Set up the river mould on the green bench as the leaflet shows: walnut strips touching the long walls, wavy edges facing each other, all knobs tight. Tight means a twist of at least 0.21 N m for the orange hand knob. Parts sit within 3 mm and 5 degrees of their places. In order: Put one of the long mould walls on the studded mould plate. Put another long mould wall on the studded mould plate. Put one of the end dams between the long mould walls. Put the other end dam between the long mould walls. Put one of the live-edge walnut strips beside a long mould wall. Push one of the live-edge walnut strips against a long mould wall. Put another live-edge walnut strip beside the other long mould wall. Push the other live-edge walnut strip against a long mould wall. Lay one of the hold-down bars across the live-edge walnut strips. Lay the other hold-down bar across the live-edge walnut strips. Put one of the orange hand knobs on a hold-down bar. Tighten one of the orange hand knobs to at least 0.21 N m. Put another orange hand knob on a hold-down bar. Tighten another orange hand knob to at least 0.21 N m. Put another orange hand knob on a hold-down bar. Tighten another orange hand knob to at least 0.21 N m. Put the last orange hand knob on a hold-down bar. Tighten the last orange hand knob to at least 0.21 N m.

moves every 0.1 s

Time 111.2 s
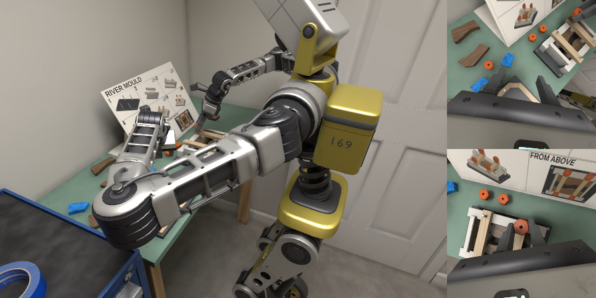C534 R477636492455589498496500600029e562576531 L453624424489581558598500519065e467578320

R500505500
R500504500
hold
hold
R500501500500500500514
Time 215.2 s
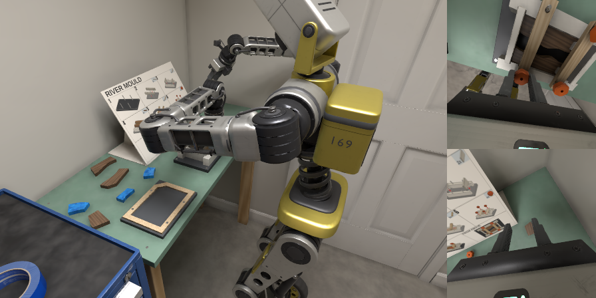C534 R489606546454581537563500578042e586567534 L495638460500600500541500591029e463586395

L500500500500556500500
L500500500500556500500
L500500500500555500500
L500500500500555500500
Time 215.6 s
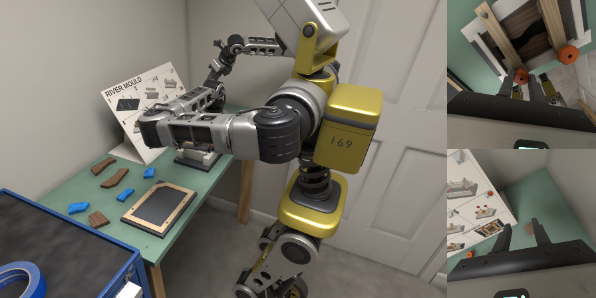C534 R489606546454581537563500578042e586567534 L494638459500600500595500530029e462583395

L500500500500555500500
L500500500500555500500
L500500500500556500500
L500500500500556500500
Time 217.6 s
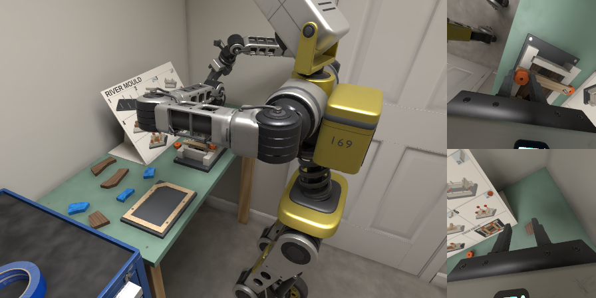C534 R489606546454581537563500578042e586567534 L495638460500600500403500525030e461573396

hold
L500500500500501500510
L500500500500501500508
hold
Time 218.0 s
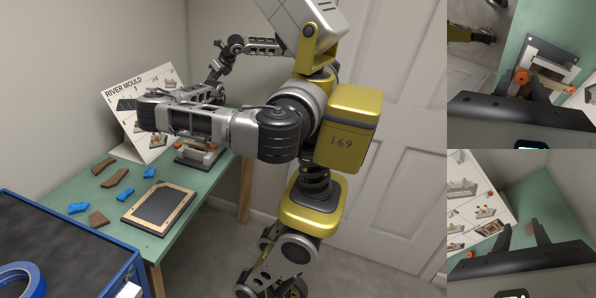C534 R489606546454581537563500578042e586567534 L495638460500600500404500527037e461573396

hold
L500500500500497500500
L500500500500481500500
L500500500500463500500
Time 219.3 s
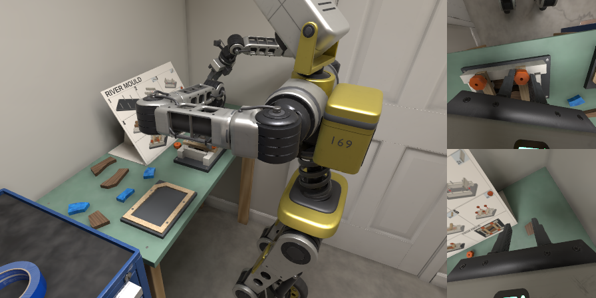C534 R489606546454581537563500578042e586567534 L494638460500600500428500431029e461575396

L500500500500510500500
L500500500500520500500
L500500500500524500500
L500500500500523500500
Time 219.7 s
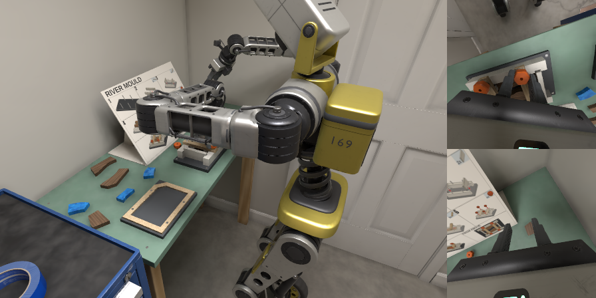C534 R489606546454581537563500578042e586567534 L494638460500600500415500447030e461575396

L500500500500515500500
hold
hold
L500500500500502500510
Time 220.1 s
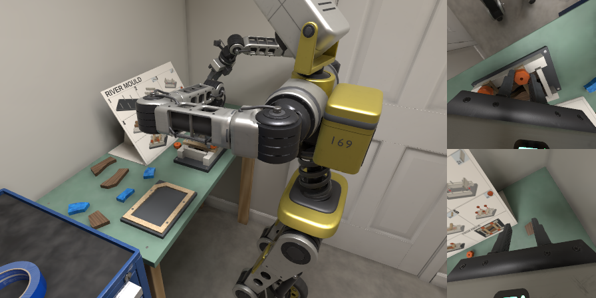C534 R489606546454581537563500578042e586567534 L494638460500600500410500457030e461574396

L500500500500502500508
hold
hold
L500500500500498500500
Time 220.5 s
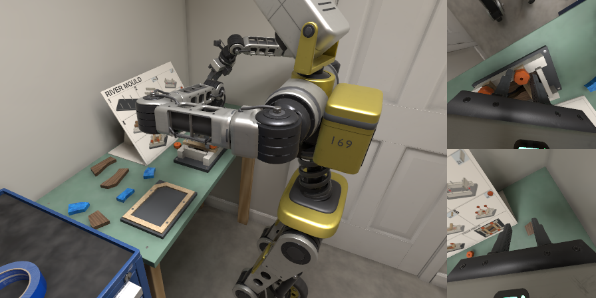C534 R489606546454581537563500578042e586567534 L494638460500600500409500459038e461574396

L500500500500485500500
L500500500500472500500
L500500500500467500500
L500500500500468500462
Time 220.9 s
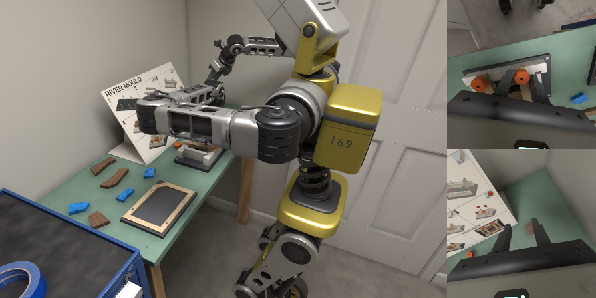C534 R489606546454581537563500578042e586567534 L494638460500600500428500430038e461575396

L500500500500480500500
hold
hold
hold
hold
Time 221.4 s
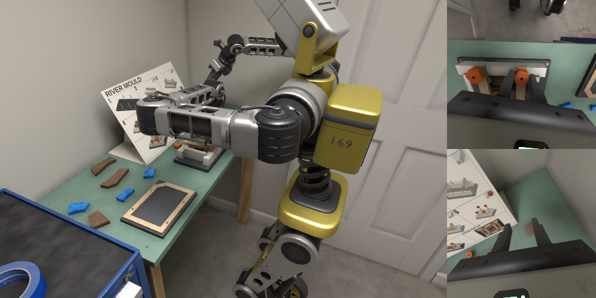C534 R489606546454581537563500578042e586567534 L494638460500600500442500419030e461575396

L501500500500522500500
L501500500500544500500
L500501500500550500500
L500501500500545500500
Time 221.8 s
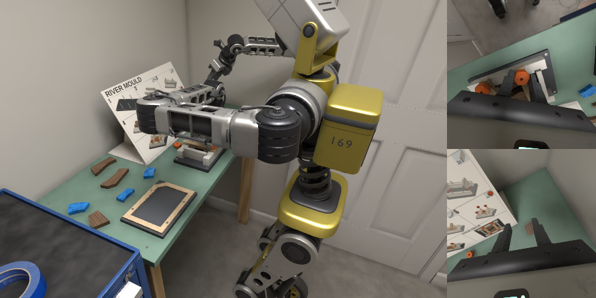C534 R489606546454581537563500578042e586567534 L494638460500600500410500456030e461574396

L500500500500537500500
L500500500500526500500
L500500500500513500500
hold
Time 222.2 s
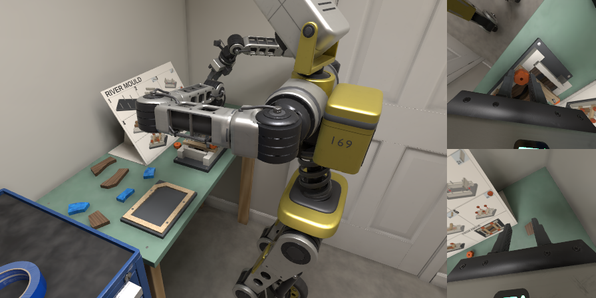C534 R489606546454581537563500578042e586567534 L494638460500600500400500492029e461574396

L500500500500503500500
hold
hold
L500500500500502500513
hold
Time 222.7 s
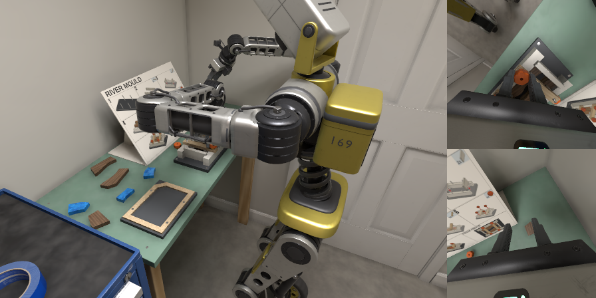C534 R489606546454581537563500578042e586567534 L494638460500600500400500493037e461574396

hold
hold
hold
hold
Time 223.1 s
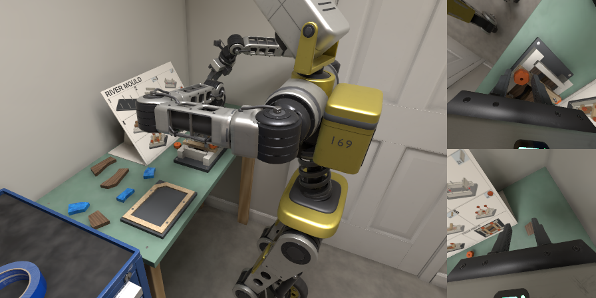C534 R489606546454581537563500578042e586567534 L495638460500600500400500495042e461574396

L499489500499498500500
L497479501498492499500
L490482505495478498500
L482490507491463496503
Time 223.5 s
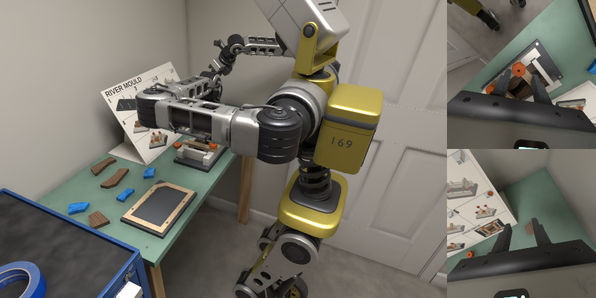C534 R489606546454581537563500578042e586567534 L491631461503600495404502471042e461571397

L480496510490456494500
L480500510491454493500
L481501511493454492500
L480500512494454491500
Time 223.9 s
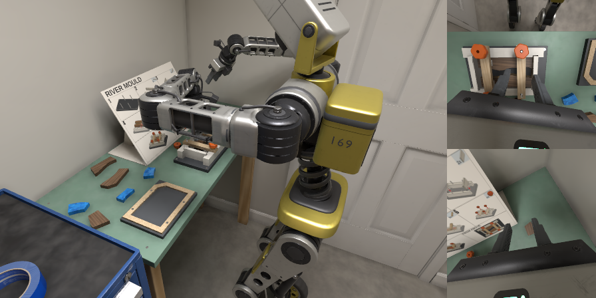C534 R489606546454581537563500578042e586567534 L482631465522597491446504416045e463573399

L480500513495454490500
L480500514497454489500
L480500515499454489500
L479500516500454489500
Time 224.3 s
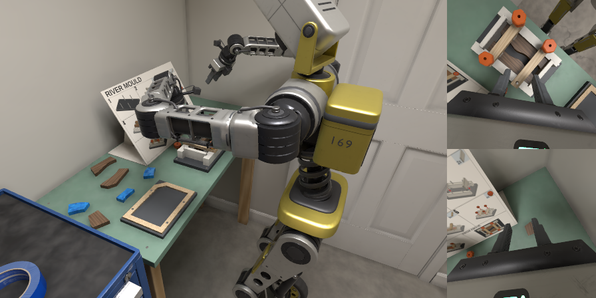C534 R489606546454581537563500578042e586567534 L473631471539592509515504401045e461577396

L478500517502454489500
L477500518504453490500
L476501517505454490500
L476504516507456491500
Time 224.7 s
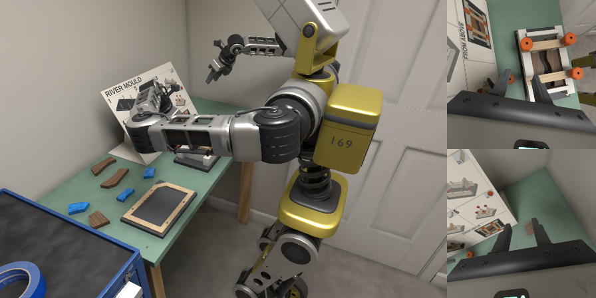C534 R489606546454581537563500578042e586567534 L463631479535584542576502435045e458581386

L481514512506465494500
L487522508504477496500
L493522505502488498500
L497518501
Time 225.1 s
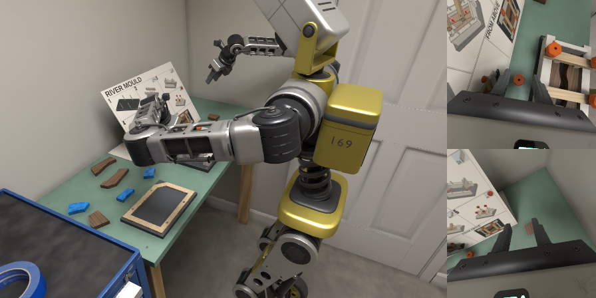C534 R489606546454581537563500578042e586567534 L458639482524580556592500461045e458587381

L500511500
L500506500
hold
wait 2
L501501500
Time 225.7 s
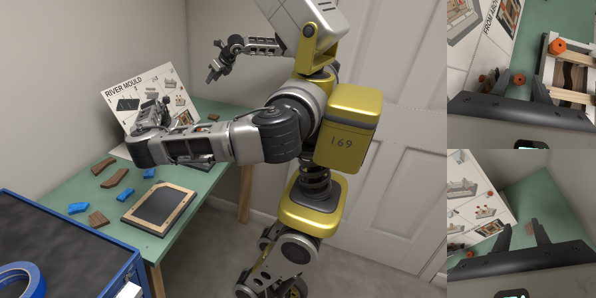C534 R489606546454581537563500578042e586567534 L458642482524580556592500461045e458588381

L500503500500501500500
L500505499500502500497
L500505499500502500500
L500505500
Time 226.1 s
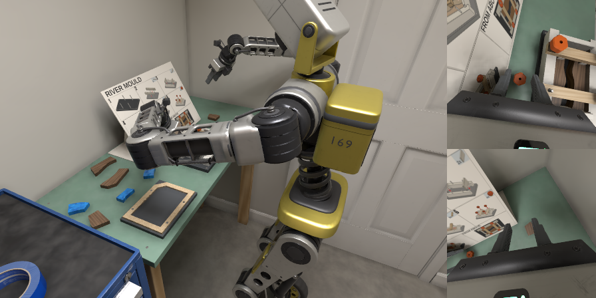C534 R489606546454581537563500578042e586567534 L458644481525580555591500458042e459589381

L500505500
L500506500
L500506500
L500505500
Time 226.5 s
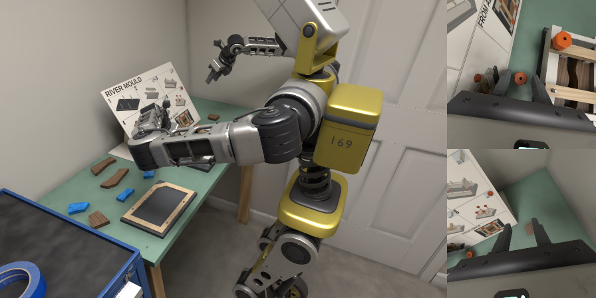C534 R489606546454581537563500578042e586567534 L458646482525580555591500458042e459591382

L500505500
L500505500
L500505500
L500505500500500500497
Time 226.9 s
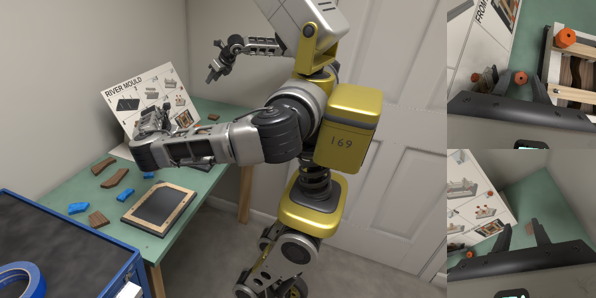C534 R489606546454581537563500578042e586567534 L458648482525580555591500458042e460592382

L500506500
L500506500
L500505500
L500505500
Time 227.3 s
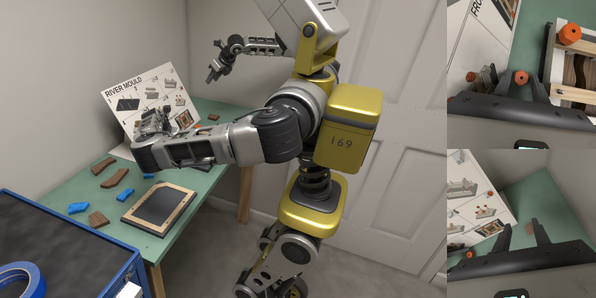C534 R489606546454581537563500578042e586567534 L458651482525580555591500458039e460593382

L499505500
L499504500
hold
hold
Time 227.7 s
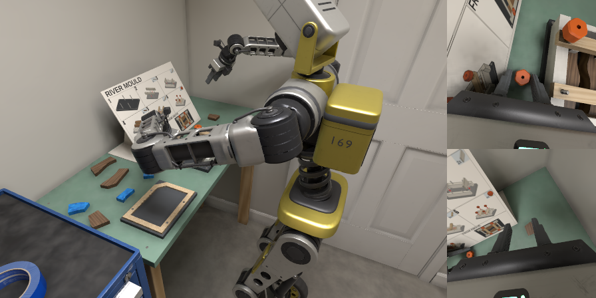C534 R489606546454581537563500578042e586567534 L457652482525580555591500458039e461594383

L501500500500500500461
hold
hold
hold
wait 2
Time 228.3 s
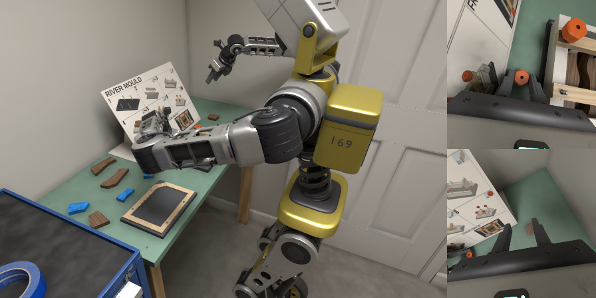C534 R489606546454581537563500578042e586567534 L458652482525580555591500458030e461594383

L500490500
L500478500
L501466499
L505460496
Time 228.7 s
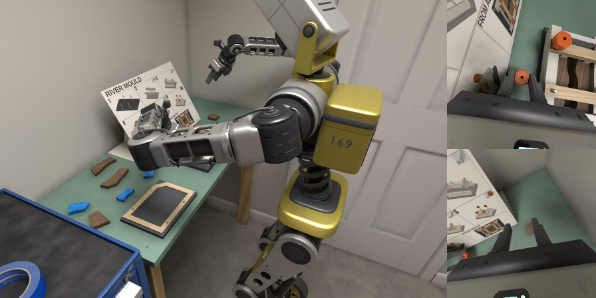C534 R489606546454581537563500578042e586567534 L458644481525580555591500459030e459589381

L513461489
L520468482
L523481480
L521493482500500499500
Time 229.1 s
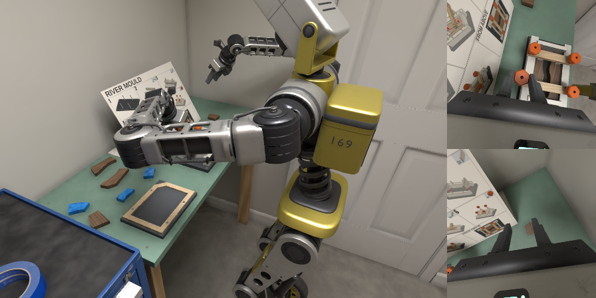C534 R489606546454581537563500578042e586567534 L466630475524580555591501459030e455582373

L513504489
L504511497e500502497
L500510500
L500504500
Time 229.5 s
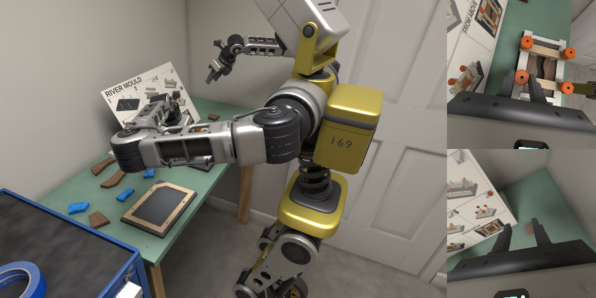C534 R489606546454581537563500578042e586567534 L469633472525579555591500459030e455583370

L500501500
hold
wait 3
L500501500
L500503501
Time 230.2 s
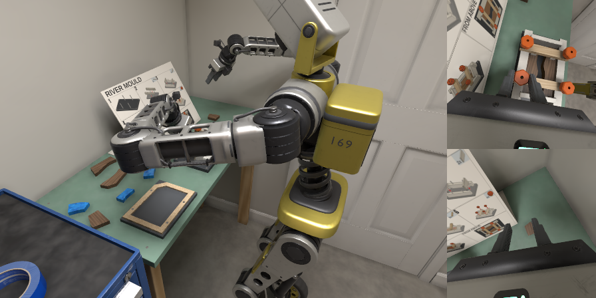C534 R489606546454581537563500578042e586567534 L469633472525579555591500459030e455583370

L500504501
L500504500
L500504500
L500504500
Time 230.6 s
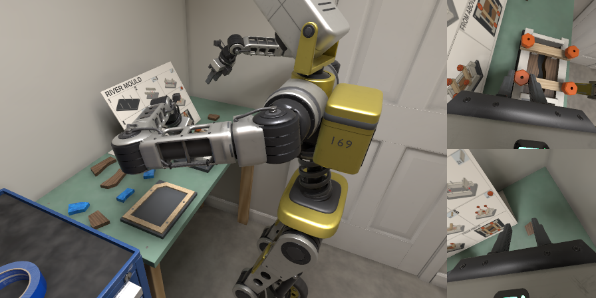C534 R489606546454581537563500578042e586567534 L469635472525579555591500459030e455584370

L500504500
L500506500
L500507500
hold
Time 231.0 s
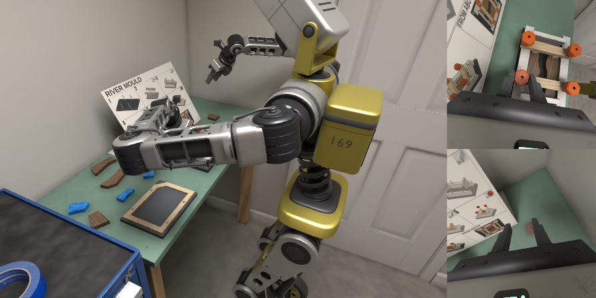C534 R489606546454581537563500578042e586567534 L469637472525580555591500458030e455585370

hold
L500501501500500500514
hold
hold
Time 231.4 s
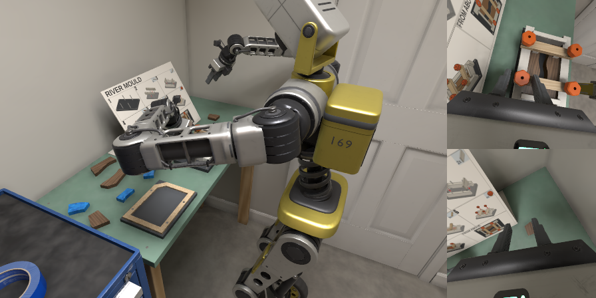C534 R489606546454581537563500578042e586567534 L469637473525580555591500458044e455585371

hold
L500500500499492500500
L499500500497479501500
L499500500496470502500e499495500
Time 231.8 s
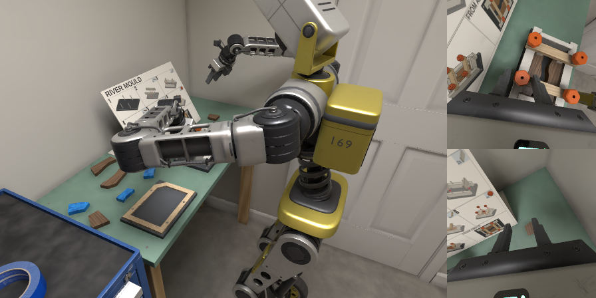C534 R489606546454581537563500578042e586567534 L469637473513582556598500478044e455583370

L498499500495465501500
L499500499493462499500
L499500499492460499500
L498500499490456497500
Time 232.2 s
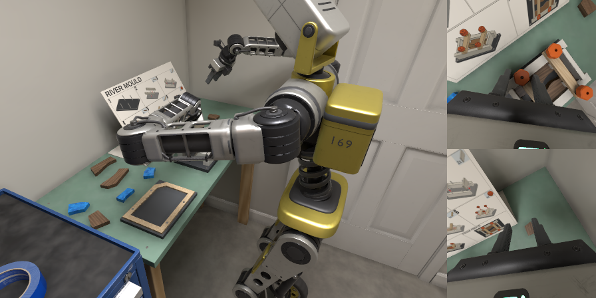C534 R489606546454581537563500578042e586567534 L468637472483587545594500535044e456583376

L499499499489453495500
L499500499490452493500
L500501499491451491500e515499535
L500501498493451489500
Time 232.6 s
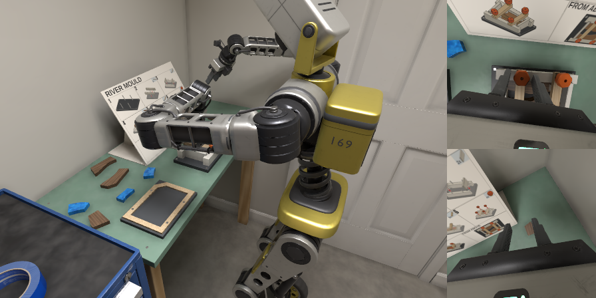C534 R489606546454581537563500578042e586567534 L468637472473595514545500589044e461583393

L501499499495451488500
L501500499497452487500
L501501499500452488500
L501500500502452489500
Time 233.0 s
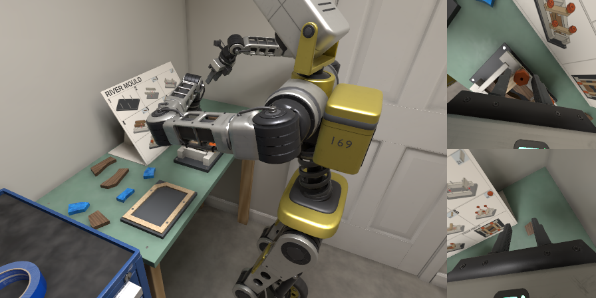C534 R489606546454581537563500578042e586567534 L468637471488599497473500596044e466585401

L501500500504452490500
L501500500505452493500
L500501500504456495460
L500500500502474497460
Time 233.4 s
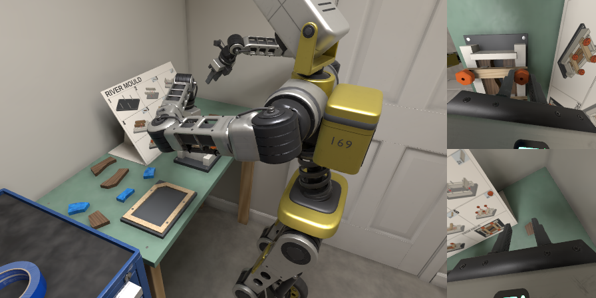C534 R489606546454581537563500578042e586567534 L469637471500600499419500559029e467589400

L500500500501492499471
hold
L500500500500505500500
L500500500500526500500
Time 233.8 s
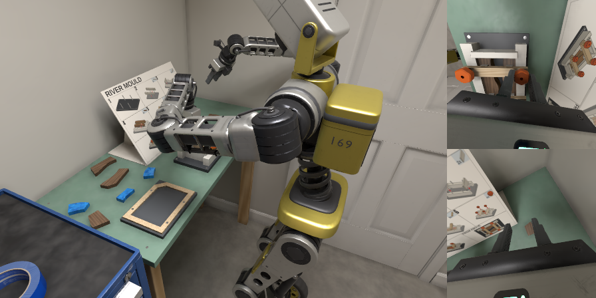C534 R489606546454581537563500578042e586567534 L469637471500600500423500564029e467590400

L500500500500548500500
L500500500500557500500
L500500500500558500500
L500500500500559500500
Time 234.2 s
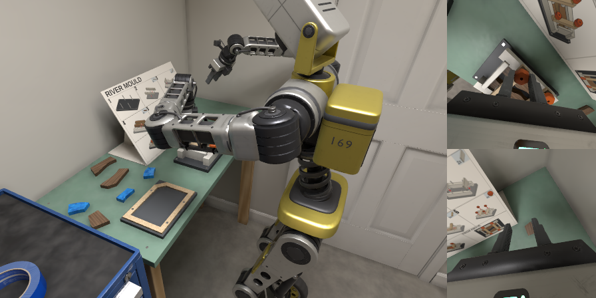C534 R489606546454581537563500578042e586567534 L469637471500600500498500600029e466586399

L500500500500559500500
L500500500500559500500
L500500500500559500500
L500500500500559500500
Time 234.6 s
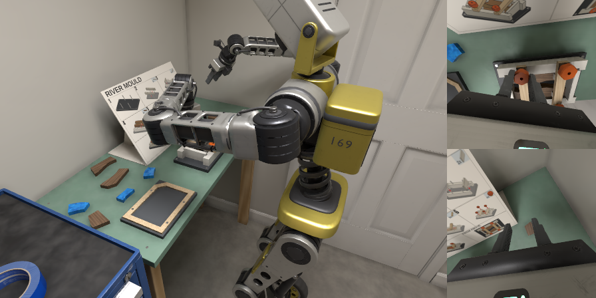C534 R489606546454581537563500578042e586567534 L469637471500600500577500564029e465584399

L500500501500559500500
L500500501500558500500
L500500501500558500500
L500500501500559500500
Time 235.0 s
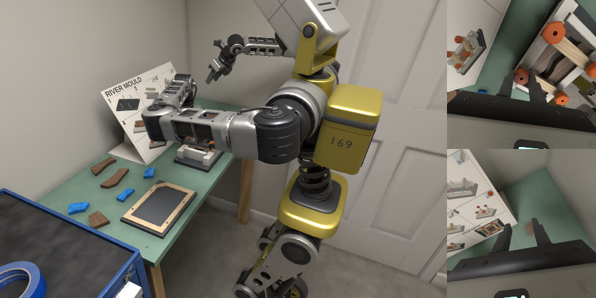C534 R489606546454581537563500578042e586567534 L469637471500600500598500481029e464581399

L500500501500559500500
L500500501500559500500
L500500501500559500500
L501500501500559500500
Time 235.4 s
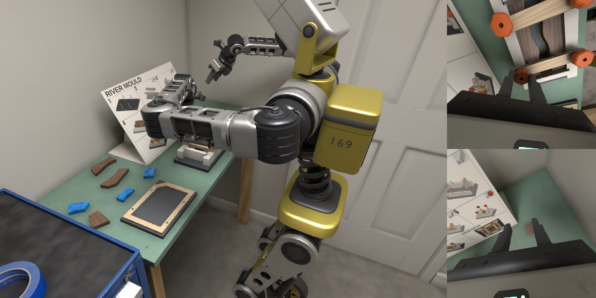C534 R489606546454581537563500578042e586567534 L468637471500600500546500411029e464579399

L501500500500559500500
L501500500500559500500
L501500500500558500500
L501500500500558500500
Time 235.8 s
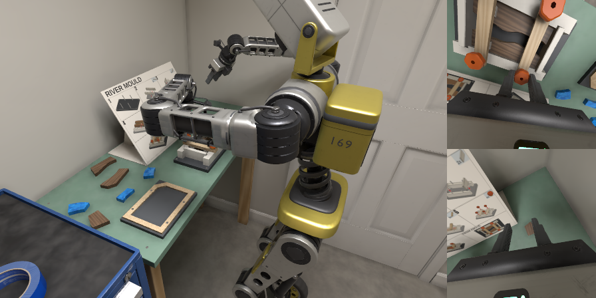C534 R489606546454581537563500578042e586567534 L468637471500600500461500408029e463578399

L501500500500559500500
L501500500500559500500
L501500500500553500500
L501500500500532500500
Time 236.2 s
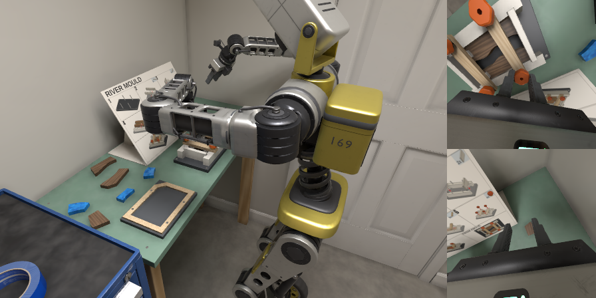C534 R489606546454581537563500578042e586567534 L468637471500600500406500465029e463576400

L500500500500511500510
L500500500500502500509
hold
hold
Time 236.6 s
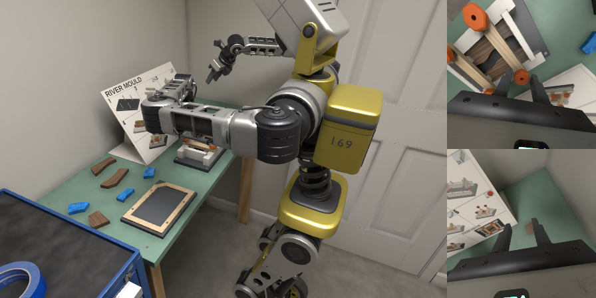C534 R489606546454581537563500578042e586567534 L469637471500600500405500469038e463576400

L500500500500494500500
L500500500500472500500
L500500500500451500500e501506500
L500500500500443500500
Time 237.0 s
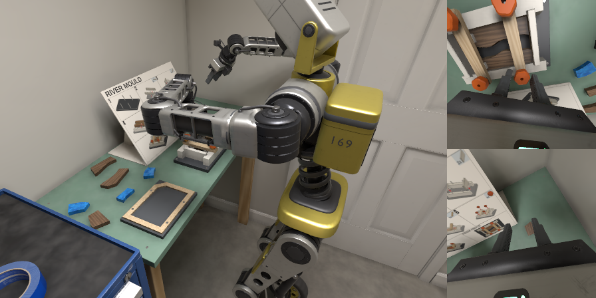C534 R489606546454581537563500578042e586567534 L469637471500600500432500427038e464577400

L500500500500442500500
L500500500500441500500
L500500500500441500500
L500500500500442500500
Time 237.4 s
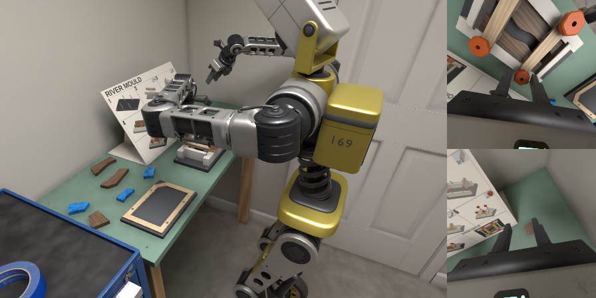C534 R489606546454581537563500578042e586567534 L469637471500600500514500401038e464579400

L500500499500442500500
L500500500500441500500
L500500500500441500500
L500500500500441500500
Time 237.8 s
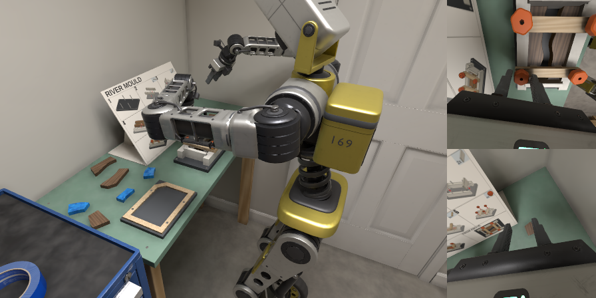C534 R489606546454581537563500578042e586567534 L469637471500600500586500449038e464580399

L500500500500441500500
L500501500500441500500
L500500500500442500500
L500500500500442500500e501507500
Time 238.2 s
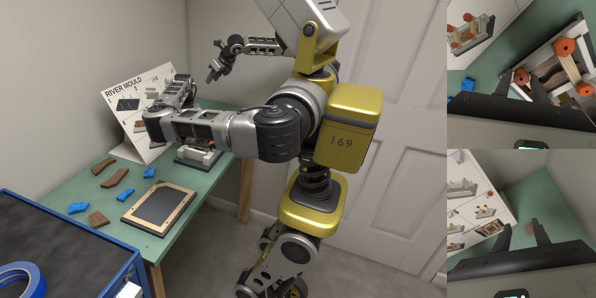C534 R489606546454581537563500578042e586567534 L469637471500600500594500535038e464582399

L500500500500441500500
L500500500500441500500
L500500500499442500500
L500500500499442500500
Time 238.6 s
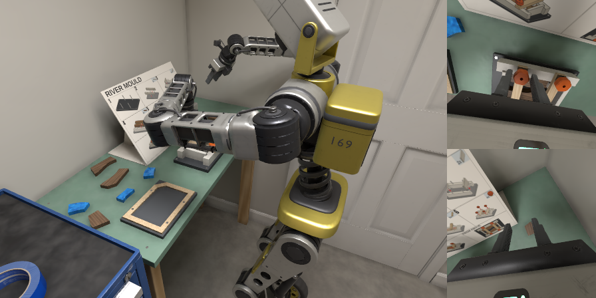C534 R489606546454581537563500578042e586567534 L469637471500600500532500595038e465585399

L500500500500441500500
L500500500500441500500
L500500500500441500500e504511501
L500500500500442500500
